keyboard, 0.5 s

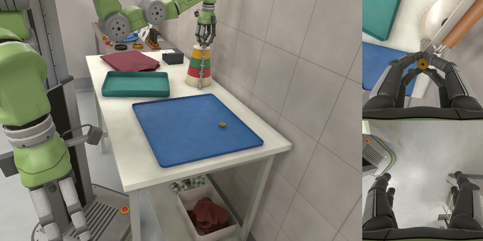R -175 374 288, 14 99 -4, 47 -10 -88, 126, tips 18 -74 147, 18 74 147, -18 74 147, -18 -74 147. L 139 347 1285, 0 100 0, 81 -1 58, 0, tips 19 5 146, 18 -5 146, -18 -5 146, -18 5 146. Base. Camera 602, 3 53 84, 100 -6 0

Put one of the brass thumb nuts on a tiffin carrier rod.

L> d1 f1 thumb 0 16 6 index 0 -22 9 middle 0 -21 9 ring 0 21 9
